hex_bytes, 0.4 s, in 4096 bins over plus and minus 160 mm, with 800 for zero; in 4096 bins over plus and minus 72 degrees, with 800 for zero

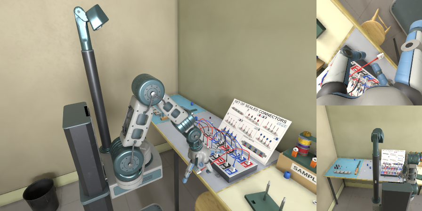R 204 655 678, 32 93 16, -44 0 90, 32, tips 0 -26 157, 124 0 138, 0 25 157, -124 0 138. Base. Camera 731, -2 40 92, 100 5 0

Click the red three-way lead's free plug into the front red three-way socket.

97F7C97EE81675D829CDB800800800800800800800800800800800800800800800
